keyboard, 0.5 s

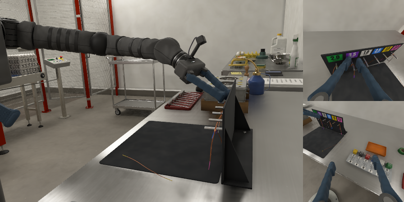R -245 107 336, 76 65 2, 17 -17 -97, 124. L 202 166 684, 60 51 -61, -71 0 -70, 17. Camera 299, -1 25 97, 100 5 0

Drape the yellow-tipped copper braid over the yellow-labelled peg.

L> a19 r16 w4 k1 q1 j2 z5
